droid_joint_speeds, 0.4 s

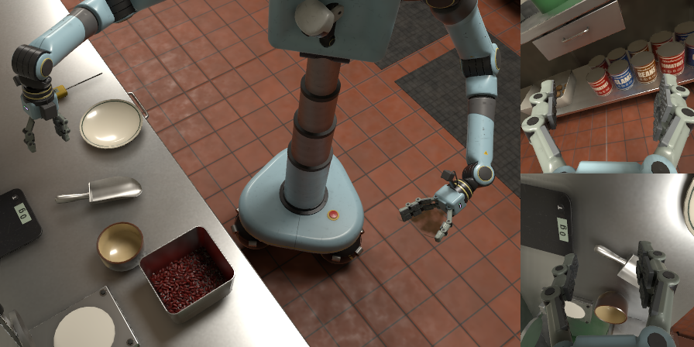R joints 19 64 81 60 -91 -65, 457 -639 1060, 23 -7 -97, -80 55 -23, 68. L joints -17 33 82 -47 45 -139, 410 319 863, 74 -64 -19, -65 -63 -42, 104. Torso joints 543. Camera 1154 15 2168, -54 -9 -84, -19 98 1

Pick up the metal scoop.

[0.39, -0.28, -0.49, -0.19, -0.17, -1.05, 0.35, 0.00, 0.00, 0.00, 0.00, 0.00, 0.00, 0.00, 0.000]
